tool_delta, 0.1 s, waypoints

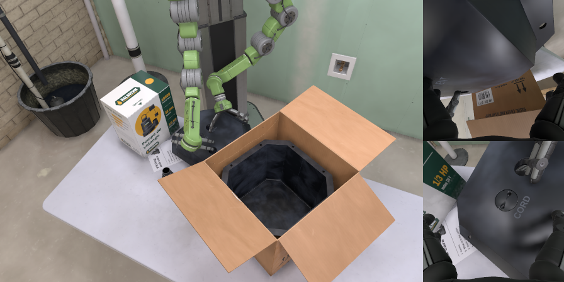R -214 1297 1047, -9 78 61, 96 22 -15, 126, tips 18 -100 128, 18 100 130, -18 105 127, -18 -102 129. L -23 1290 1123, 24 70 -67, 96 -25 9, 126, tips 19 101 127, 18 -103 128, -18 -101 129, -18 102 129. Camera 1387, -7 78 63, 100 9 0

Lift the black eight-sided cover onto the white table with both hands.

R512495511507503490500t500498500i500502498m500485509r500499500 L484502503494498488500t500501500i500512507m500500499r500500500
